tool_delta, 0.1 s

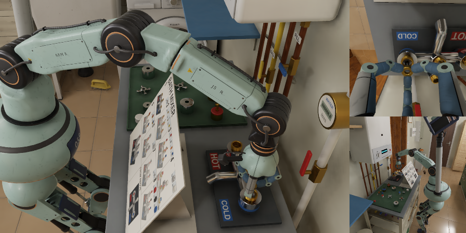R 203 711 524, -1 100 0, 43 0 90, 19, tips 0 -18 132, 15 8 132, -15 9 132. Base. Camera 827, 0 66 75, 100 0 0

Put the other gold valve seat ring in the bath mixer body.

R498501514500500500485t500503498i497497498m503498498 B500500500
